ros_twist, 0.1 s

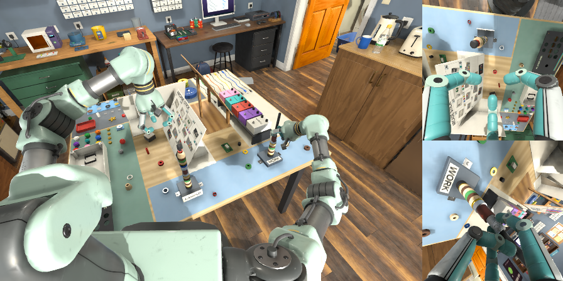R 693 -419 190, 60 35 -72, 62 36 69, 25, tips 0 28 102, 14 7 149, -16 6 149. L 541 86 394, 0 0 -100, -87 49 0, 42, tips 0 29 132, 25 -15 133, -25 -15 132. Base. Camera -18 -141 857, 71 4 -70, 1 -100 -5

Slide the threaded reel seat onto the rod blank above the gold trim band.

right_twist: {linear: {x: 0.000, y: 0.000, z: 0.000}, angular: {x: 0.00, y: 0.00, z: 0.00}}
right_gripper: {position: 0.010}
right_thumb: {thumb_x: 0.000, thumb_y: 0.000, thumb_z: 0.000}
right_index: {index_x: 0.049, index_y: 0.013, index_z: 0.005}
right_middle: {middle_x: -0.053, middle_y: 0.012, middle_z: 0.005}
left_twist: {linear: {x: 0.000, y: 0.000, z: 0.000}, angular: {x: 0.00, y: 0.00, z: 0.00}}
left_gripper: {position: 0.042}
left_thumb: {thumb_x: 0.000, thumb_y: 0.000, thumb_z: 0.000}
left_index: {index_x: 0.000, index_y: 0.000, index_z: 0.000}
left_middle: {middle_x: 0.000, middle_y: 0.000, middle_z: 0.000}
cmd_vel: {linear: {x: 0.000, y: 0.000}, angular: {z: 0.00}}
